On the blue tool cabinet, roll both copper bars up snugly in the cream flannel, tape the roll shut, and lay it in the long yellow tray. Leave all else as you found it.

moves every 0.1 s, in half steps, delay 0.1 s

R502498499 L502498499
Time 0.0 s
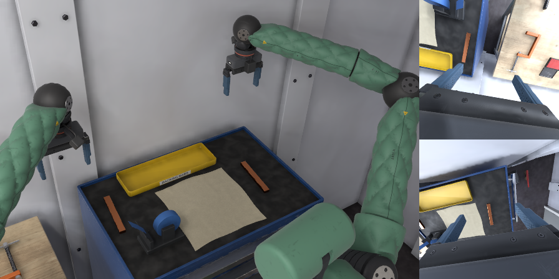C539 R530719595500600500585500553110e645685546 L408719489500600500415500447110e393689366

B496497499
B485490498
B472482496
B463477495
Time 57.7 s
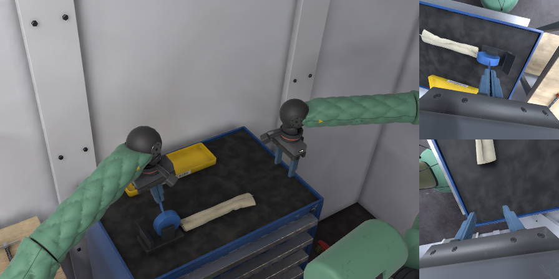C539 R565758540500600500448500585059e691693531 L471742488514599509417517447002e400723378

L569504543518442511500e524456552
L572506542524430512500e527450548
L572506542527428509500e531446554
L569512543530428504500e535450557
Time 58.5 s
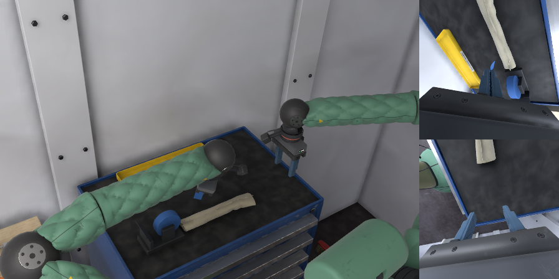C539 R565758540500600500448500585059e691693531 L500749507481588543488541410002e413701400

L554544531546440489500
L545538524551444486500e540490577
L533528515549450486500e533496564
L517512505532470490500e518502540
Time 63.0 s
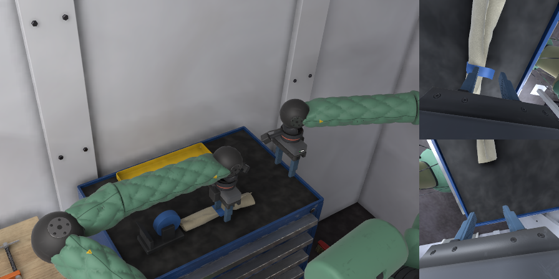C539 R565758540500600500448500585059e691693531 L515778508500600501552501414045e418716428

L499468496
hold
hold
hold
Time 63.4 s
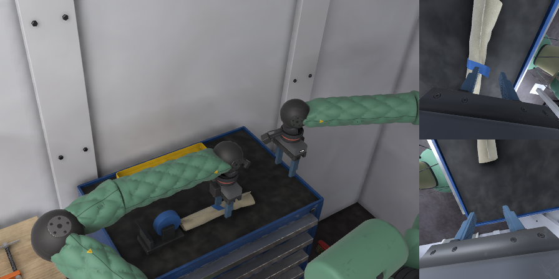C539 R565758540500600500448500585059e691694531 L516773508500600501552501414045e418713427

hold
hold
hold
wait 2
L497482503
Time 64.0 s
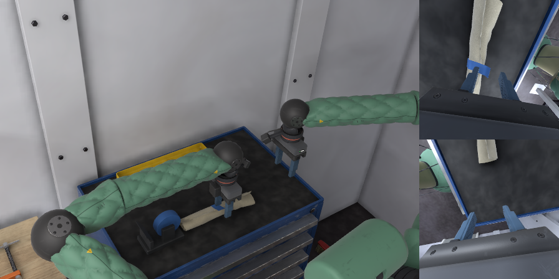C539 R565758540500600500448500585059e691693531 L515773508500600501552501414045e418713427

L491468512498500499487
L483476526
L476496535
L483524525
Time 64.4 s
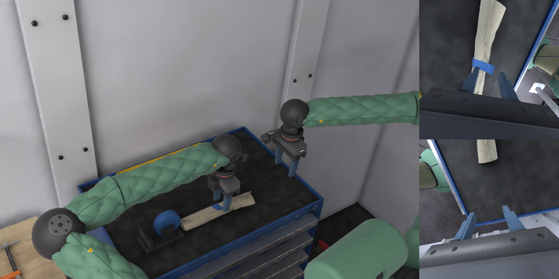C539 R565758540500600500448500585059e691693531 L514769511500600500552500414033e419713428

L492542506e497522512
L499542496
L502528494502500501514
L501522496
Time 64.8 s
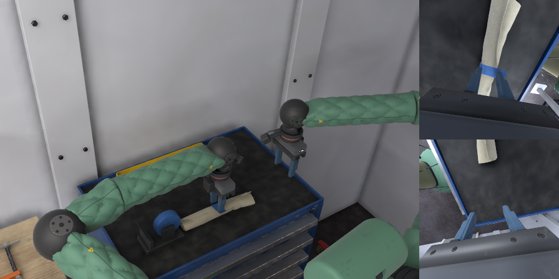C539 R565758540500600500448500585059e691693531 L511776515500600499552499414032e419716429

L501522498500500500520
L498522501
L496520501500500500494
L498512499
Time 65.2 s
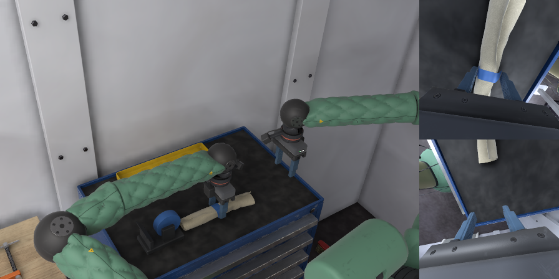C539 R565758540500600500448500585059e691694531 L512782515500600500552500414052e418719431

L499506498
hold
hold
L501496498502500501460
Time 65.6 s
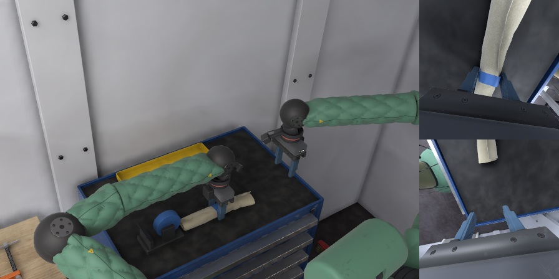C539 R565758540500600500448500585059e691694531 L511784515500600500552500414046e418720431

L501498498502500501460
L501498498500500500490
L499498496500500500490
L499498496501500498490
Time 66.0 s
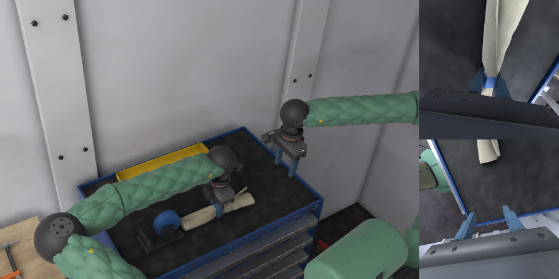C539 R565758540500600500448500585059e691694531 L511784515500600500552500414024e418720431

L499498498501500498490
L499498498
hold
hold
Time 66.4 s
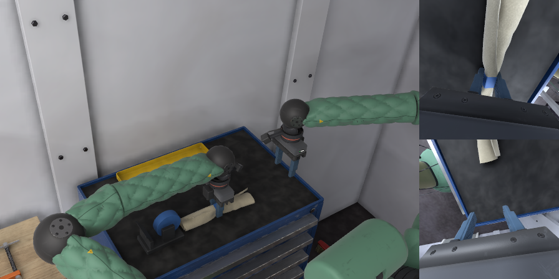C539 R565758540500600500448500585059e691693531 L511784515500600500552500414023e418720431

hold
hold
hold
hold
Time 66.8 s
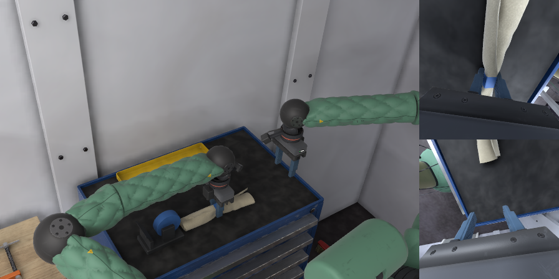C539 R565758540500600500448500585059e691694531 L511784515500600500552500414023e418720431

hold
hold
L498482499
L495464503
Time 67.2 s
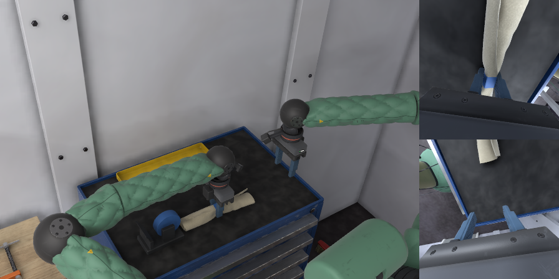C539 R565758540500600500448500585059e691694531 L511784515500600500552500414023e418720431

L487440519e513478505
L475426539
L460436560
L450462574500498500500
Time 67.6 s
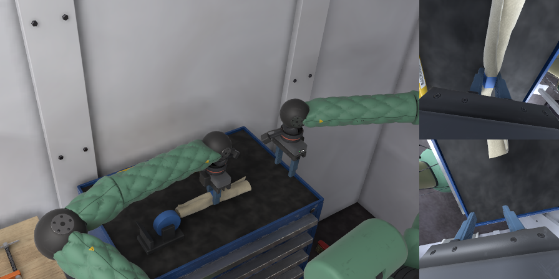C539 R565758540500600500448500585059e691693530 L507773522501600500552500414023e419716430

L446484581
L445488585e519512538
L444490578502498501500e520510536
L441490576e518514536
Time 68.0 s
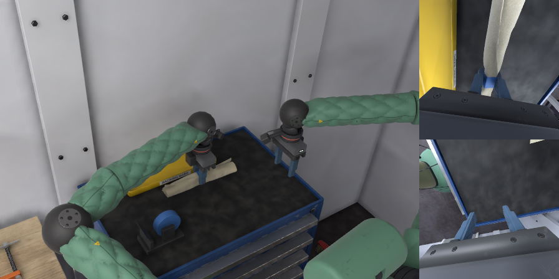C539 R565758541500600500448500585059e691693531 L496770539501600499553499415023e422717436

L432492569e514522535
L427496566e514520533
L424500563
L425504557
